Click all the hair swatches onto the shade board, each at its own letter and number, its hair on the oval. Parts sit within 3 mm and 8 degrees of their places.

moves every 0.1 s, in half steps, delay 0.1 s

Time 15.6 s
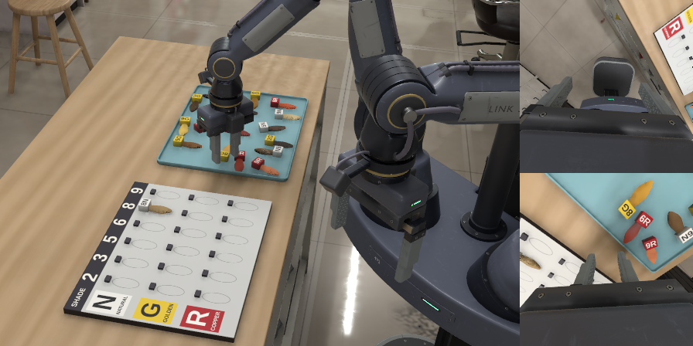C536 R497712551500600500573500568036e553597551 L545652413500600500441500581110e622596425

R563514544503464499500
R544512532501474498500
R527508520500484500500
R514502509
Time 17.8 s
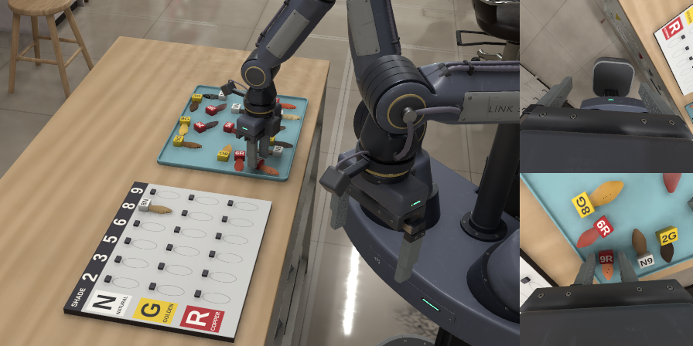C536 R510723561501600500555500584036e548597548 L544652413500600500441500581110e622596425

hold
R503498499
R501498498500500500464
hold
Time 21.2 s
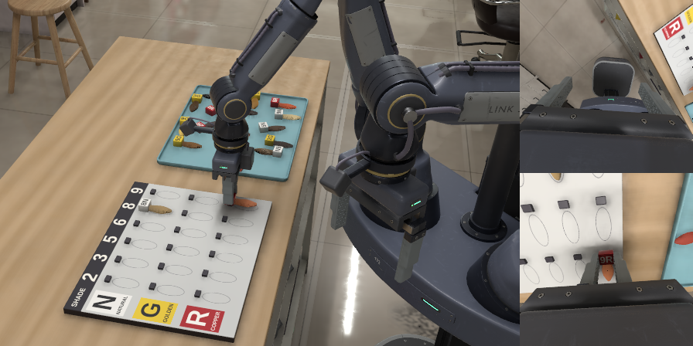C536 R496720523501600500519500598023e541598534 L544652413500600500441500581110e622596425

R502520501499500502500
R502522501
R502526501
R502528501
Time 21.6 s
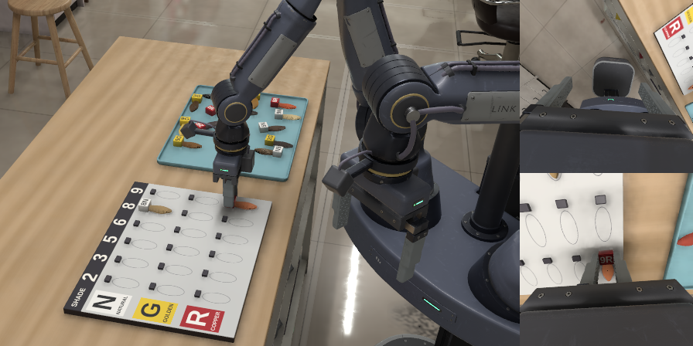C536 R496721523500600500519500598023e539599533 L545652413500600500441500581110e622596425

hold
hold
R502512501
R502498501
R502496501
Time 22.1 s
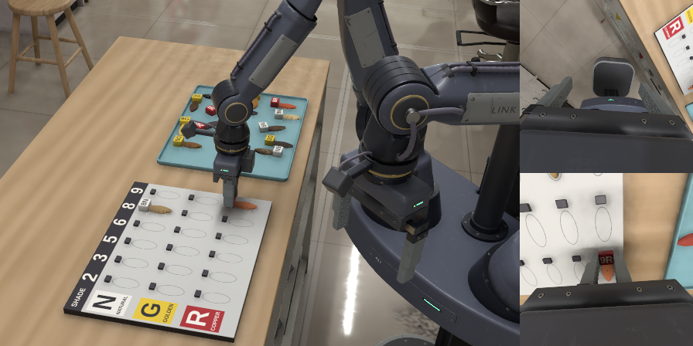C536 R496721523500600500519500598023e540599534 L545652413500600500441500581110e622596425

hold
hold
hold
R502496501500500500513
hold
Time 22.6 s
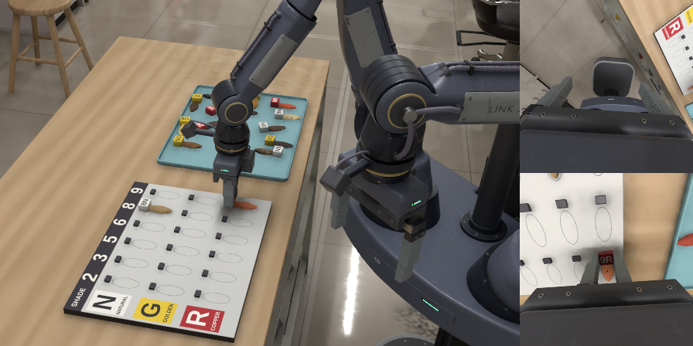C536 R496721523500600500519500598023e540599534 L544652413500600500441500581110e622596425

hold
hold
R502496501
hold
hold
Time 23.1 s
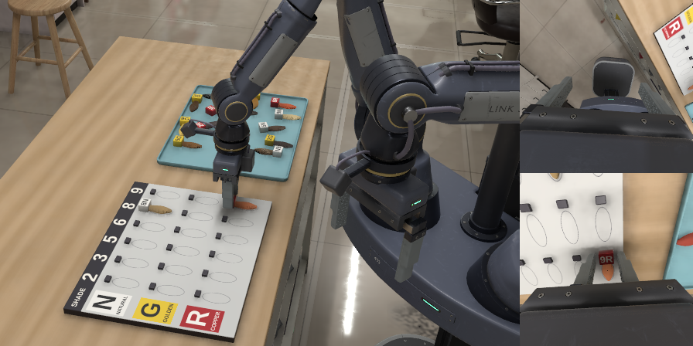C536 R496721523500600500519500598036e541598534 L545652413500600500441500581110e622596425

hold
R502488501
R501476503
R497472509
R490472522
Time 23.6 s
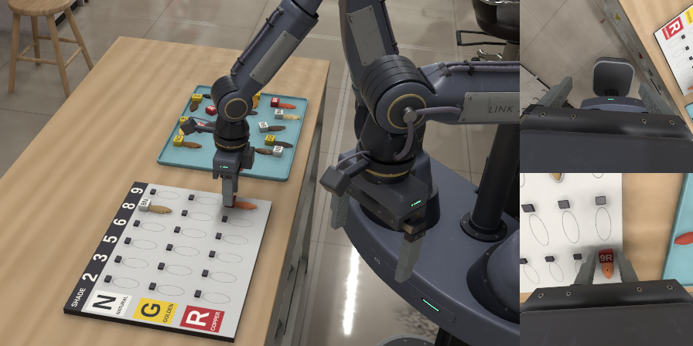C536 R496718524500600500519500598036e543597537 L545652413500600500441500581110e622596425

R477474543
R465476566
R452482587
R444486606500502500500
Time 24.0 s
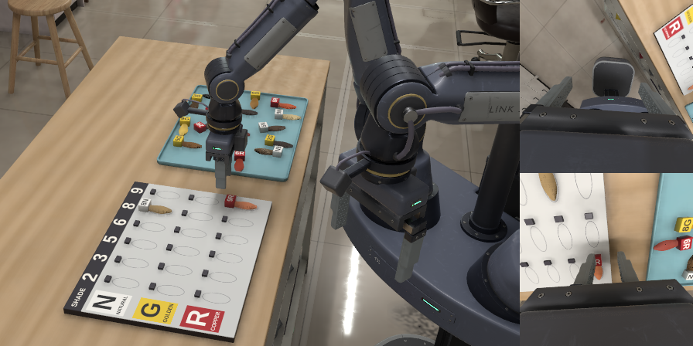C536 R490713535500600500519500598036e543598541 L545652413500600500441500581110e622596425

R438492616
R436498616
R435506619
R440512611
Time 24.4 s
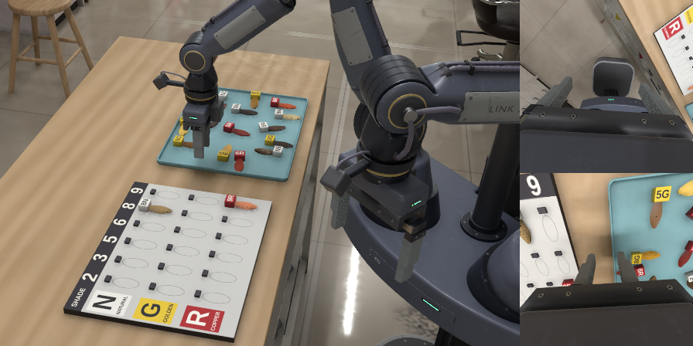C536 R476712559500600500520500598036e531604542 L544652413500600500441500581110e622596425

R449516597
R459516577
R474512552502502501500
R485506533
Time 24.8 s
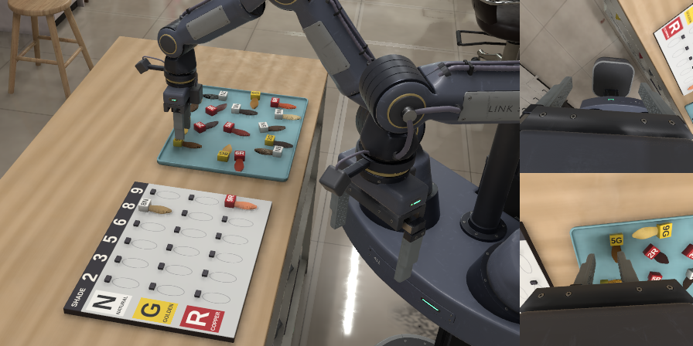C536 R466715578500600500520500598036e520612545 L544652413500600500441500581110e622596425

R494502513
hold
hold
hold
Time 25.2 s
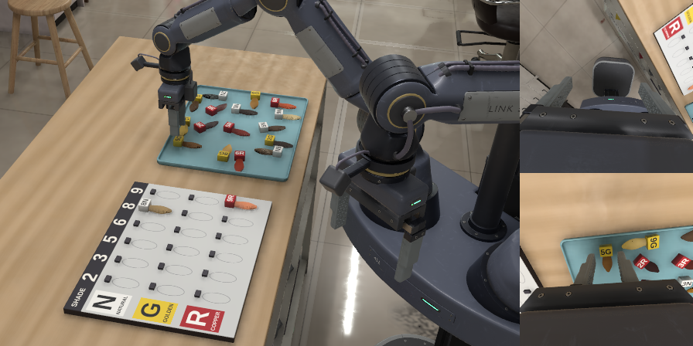C536 R464716581500600500521500598036e519614546 L544652413500600500441500581110e622596425

hold
hold
R503496499
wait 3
R503512499
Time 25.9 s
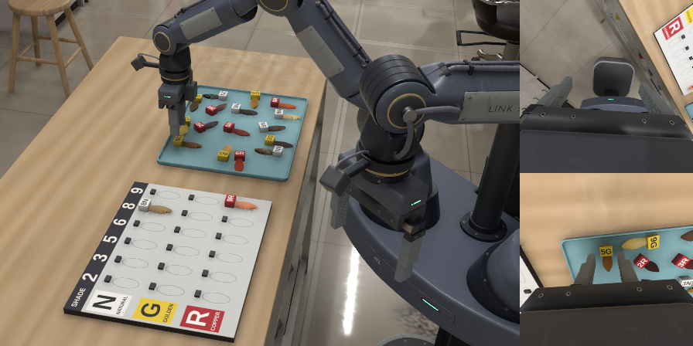C536 R464716581500600500521500598036e519613546 L544652413500600500441500581110e622596425

R503524499e485512495
R504530499e482516496
R502526501e485514499
R502520501e489510501
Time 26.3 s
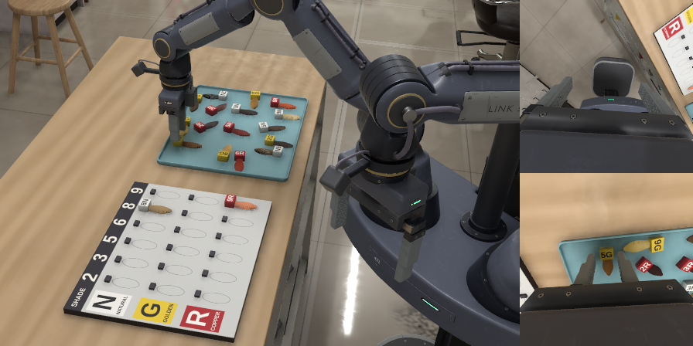C536 R464721581500600500521500598036e516616545 L544652413500600500441500581110e622596425

R503512499e492506499
R503504499
hold
hold
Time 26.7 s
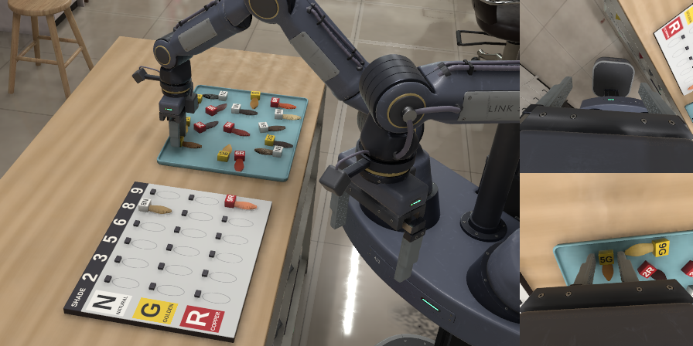C536 R464724581500600500521500598036e515617545 L544652413500600500441500581110e622596425

R503498499500500500464
hold
hold
hold
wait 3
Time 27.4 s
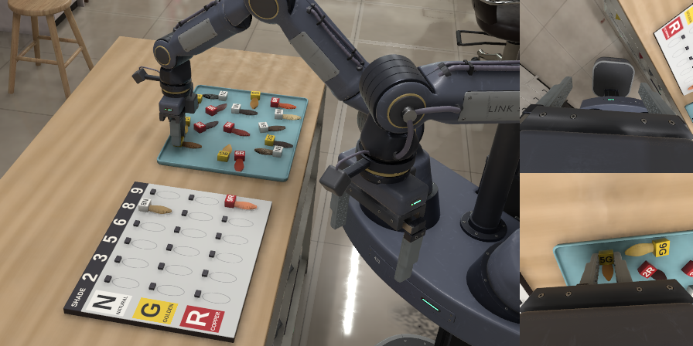C536 R464724581500600500521500598023e515617545 L544652413500600500441500581110e622596425

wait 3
R502480501
R503464499
R504458489
R504460476
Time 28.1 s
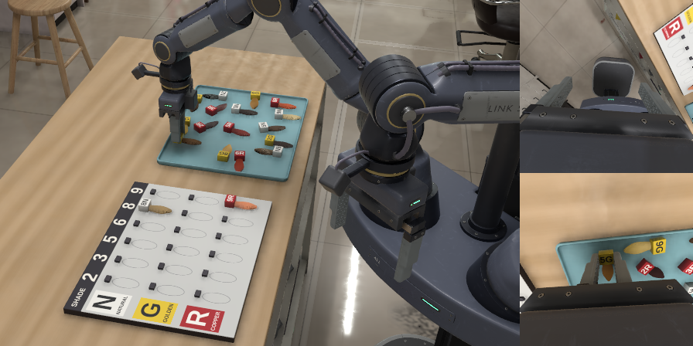C536 R464719580500600500521500598023e518614545 L544652413500600500441500581110e622596425

R504462451
R505464428
R507470403
R510476383500498500500
